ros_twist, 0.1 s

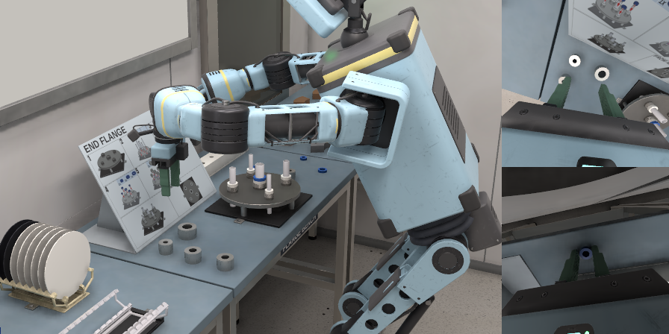R 657 -239 13, 1 1 -100, -17 -99 -1, 25. L 518 258 165, 0 0 -100, -1 -100 0, 53. Base. Camera -121 1867 908, 24 -90 -37, -97 -26 -1

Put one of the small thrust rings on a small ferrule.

right_twist: {linear: {x: 0.000, y: 0.000, z: 0.000}, angular: {x: 0.00, y: 0.00, z: 0.00}}
right_gripper: {position: 0.017}
left_twist: {linear: {x: 0.000, y: 0.000, z: 0.000}, angular: {x: 0.00, y: 0.00, z: 0.00}}
left_gripper: {position: 0.053}
cmd_vel: {linear: {x: 0.000, y: 0.000}, angular: {z: 0.00}}
